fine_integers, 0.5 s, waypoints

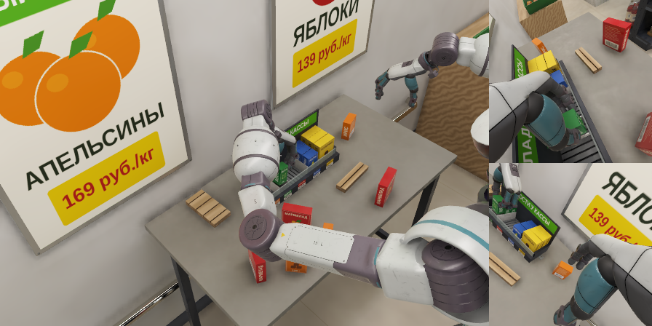R 598 -453 272, 0 0 -100, 96 29 0, 97, tips 21 -1 153, 34 117 155, 9 117 155. L 737 -12 135, -16 25 -95, 1 97 26, 34, tips 21 -30 153, 33 -84 154, 10 -85 154. Base. Camera -105 829 1338, 55 -44 -70, -66 -75 -5
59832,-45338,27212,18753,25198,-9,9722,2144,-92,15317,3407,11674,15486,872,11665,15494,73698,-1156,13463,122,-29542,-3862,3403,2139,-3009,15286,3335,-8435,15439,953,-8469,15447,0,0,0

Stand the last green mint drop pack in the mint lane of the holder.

59805,-45359,27204,18753,25199,0,9724,2151,-79,15317,3404,11763,15479,870,11680,15494,73667,-990,11750,40,-29685,-3064,1949,2220,-4378,15031,3242,-7674,15255,914,-7717,15219,0,-1,1
